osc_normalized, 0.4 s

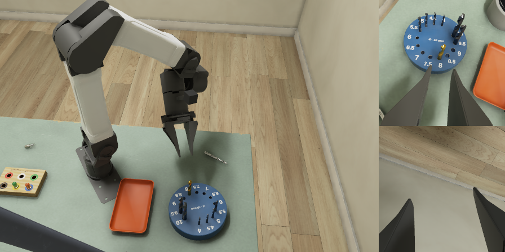R 398 -293 122, 5 2 -100, 4 100 2, 75. L 233 158 118, -25 -72 -65, -94 34 -1, 26. Camera -20 -241 716, 37 57 -73, 85 -53 2

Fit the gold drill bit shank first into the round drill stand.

done
